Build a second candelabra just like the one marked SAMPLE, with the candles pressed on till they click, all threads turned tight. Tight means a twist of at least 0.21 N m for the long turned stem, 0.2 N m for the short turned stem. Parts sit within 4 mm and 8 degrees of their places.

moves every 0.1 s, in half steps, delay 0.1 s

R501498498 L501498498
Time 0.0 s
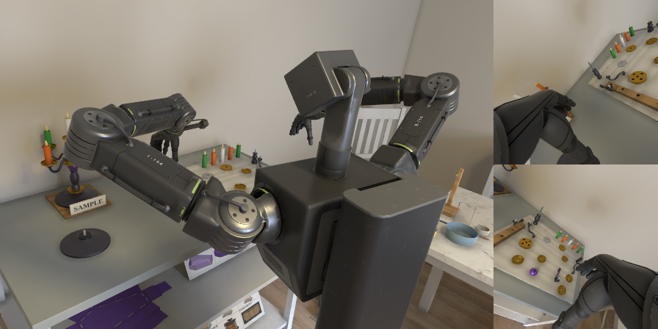C524 R555613560500600500446500584081t513490603i518589604m503590605r489590602l476588586e634555505 L451620511500600500554500416081t513510603i518411604m503410605r489410602l476412586e433572421

R501494498 L501494498
R501480498e498482501 L501480498e499482502
R501462496e498464501 L501462498e499464502
R501442496e498446501 L501442496e499448502
R501430496e498438499 L501430496e502438501
R501430498e498438499 L501430496e502438501
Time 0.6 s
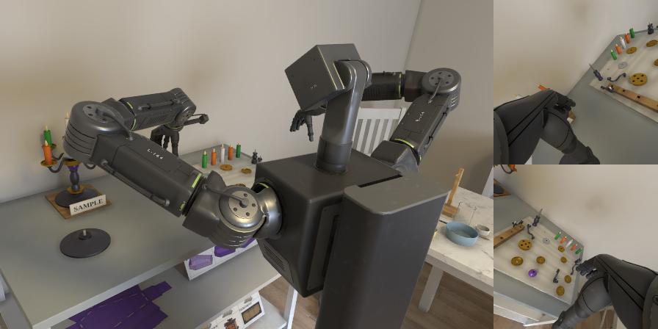C524 R555608560500600500446500584081t513490603i518589604m503590605r489590602l476588586e634551504 L451616511500600500554500416081t513510603i518411604m503410605r489410602l476412586e433568421

R501436498e498440501 L501436498e501440502
R501440498e498442501 L501440498e499442502
R501444498e497442503 L501446498e499444502
R501456498e497444505 L501456498e499448504
R501472496
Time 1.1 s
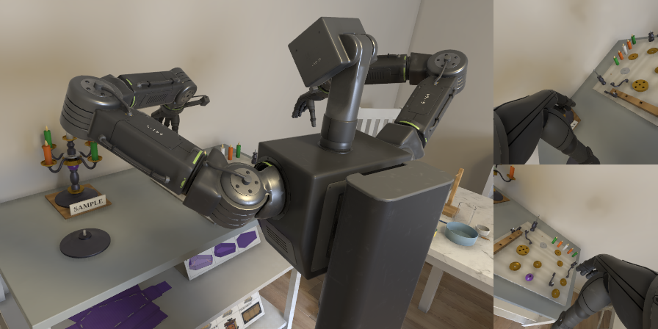C524 R555596560500600500446500584081t513490603i518589604m503590605r489590602l476588586e634539504 L452603511500600500554500416081t513510603i518411604m503410605r489410602l476412586e433556421

hold
hold
L501496498
hold
hold
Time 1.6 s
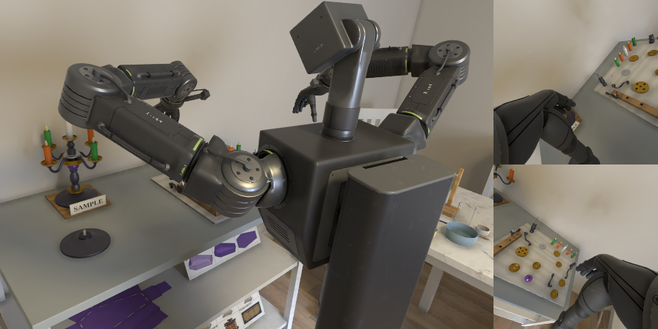C524 R555592560500600500446500584081t513490603i518589604m503590605r489590602l476588586e634535505 L452600511500600500554500416081t513510603i518411604m503410605r489410602l476412586e433552422

hold
R501498498
Lr500502500
Li501500500m501500500r500521501l501508504
Li502500500r501546487l503534504
Lm502500500r502550465l506552486
Lr502533455l505544465
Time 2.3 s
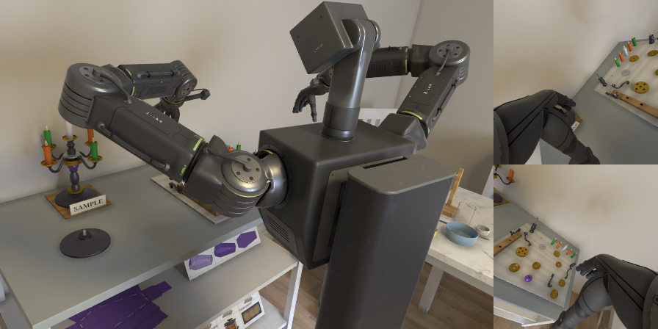C524 R555592560500600500446500584081t513490603i518589604m503590605r489590602l476588586e634535505 L452600511500600500554500416081t513510603i519411604m504410605r490433602l477424591e433552422

Ll503521463
Ll500503477
Lr500500496
Lr500500498 B501499499
Ll501500498 B504495496
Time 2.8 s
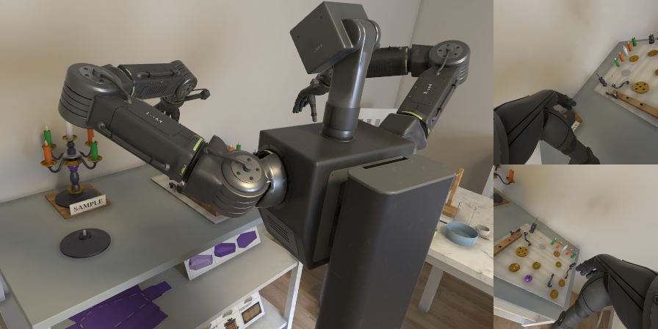C524 R555592560500600500446500584081t513490603i518589604m503590605r489590602l476588586e634535505 L452600511500600500554500416081t513511603i520411604m505410605r492466557l482467552e433552422

B510486490
B517476483
B524466477
B530459471
B534452467
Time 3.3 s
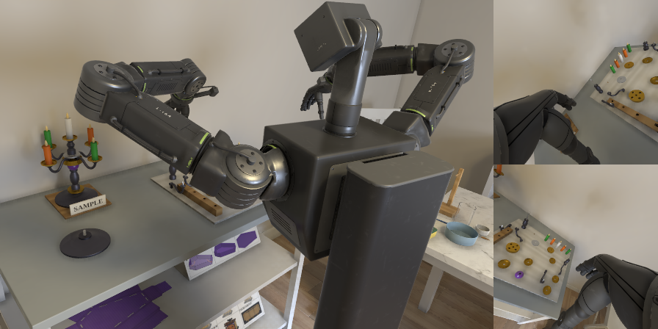C524 R565592569500600500450500587081t513490603i518589604m503590605r489590602l476588586e641535511 L459600525500600500550500413081t513511603i520411604m505410605r492466556l482467550e438552437

B537447463
B539444461
B539444460
B538444461
B537447463
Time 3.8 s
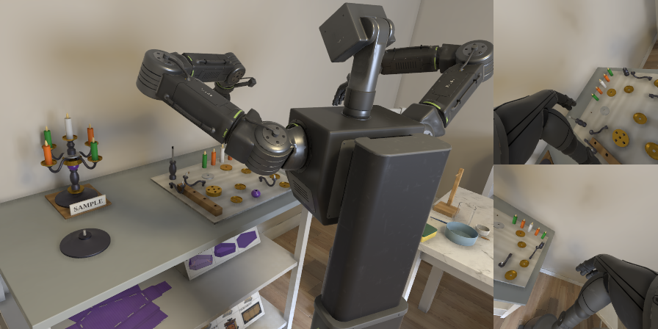C524 R599592597500600500462500593081t513490603i518589604m503590605r489590602l476588586e667534529 L489600568500600500538500407081t513511603i520411604m505410605r492466556l482467550e455552483

B535451466
B530458470
B525465475
B519474482
B512483488
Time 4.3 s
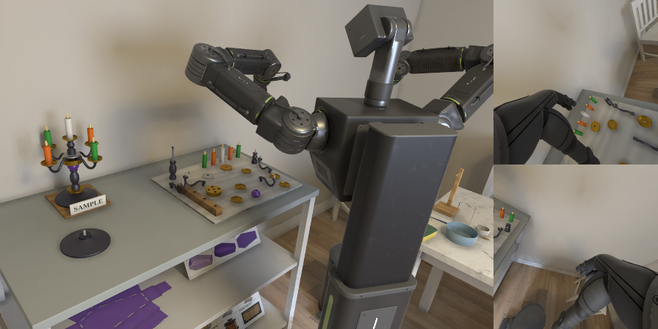C524 R633593619500600499473500596081t513490603i518589604m503590605r489590602l476588586e691535542 L520600602500600499527500404081t513511603i520411604m505410605r492466556l482467550e475552520

hold
hold
hold
hold
hold
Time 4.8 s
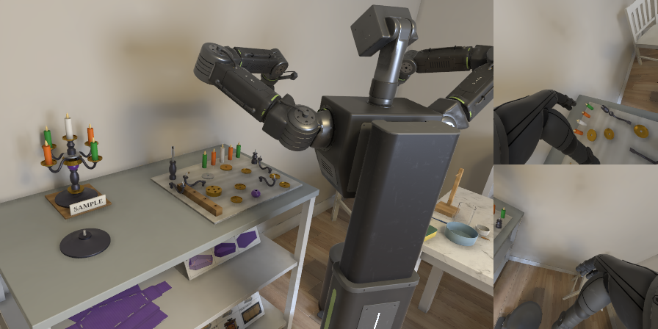C524 R638592620500600500475500597081t513490603i518589604m503590605r489590602l476588586e696534544 L524600606500600500525500403081t513511603i520411604m505410605r492466556l482467550e479552527

hold
hold
hold
hold
hold
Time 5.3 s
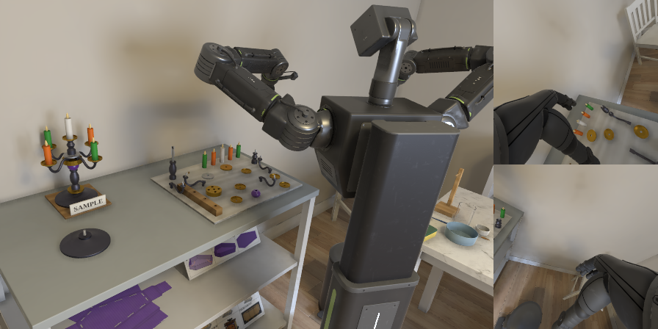C524 R638592621500600500475500597081t513490603i518589604m503590605r489590602l476588586e696535544 L525600607500600500525500403081t513511603i520411604m505410605r492466556l482467550e479552527

hold
hold
hold
hold
L491504502500504500500t500495501i500508501m500506500
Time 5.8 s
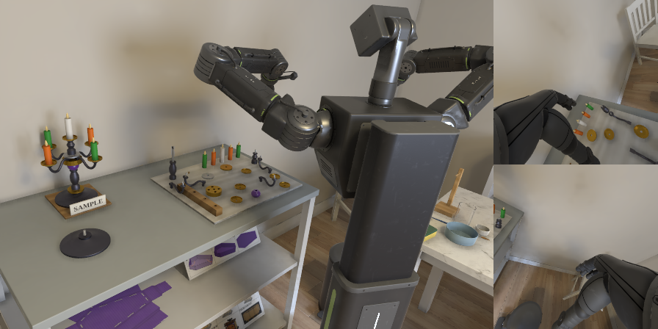C524 R638592621500600500475500597081t513490603i518589604m503590605r489590602l476588586e696535544 L525600607500600500525500403081t513511603i520411604m505410605r492466556l482467550e479552527

L481516509500508500500t500489501i500513501m500511500
L466552520500516500500t500492501i500507501m500512500
L455588527500522500500t500495500i500504500m500505500
L446618531500530500500t500495500i500503500m500504500
L444634532502534501500t500486501i500507500m500506500r500500499e480570505
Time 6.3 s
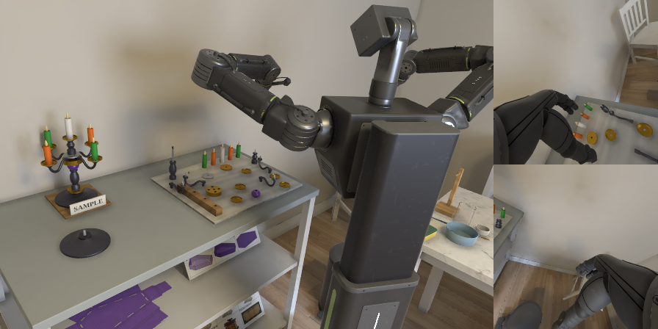C524 R638592621500600500475500597081t513490603i518589604m503590605r489590602l476588586e696535544 L520608610500600499516499401066t513501604i520422606m505422605r492466556l482467550e478556527

L444640532502538501500t500498500i500501500m500502500r500499500e484570506
L444642532502540499500t500486499i500506500m500507499r500500499e491568512
L444644532502540499500t500504499i500498500m500498500r500500501
L444644532502540501500m500498500
L443644534502540501500
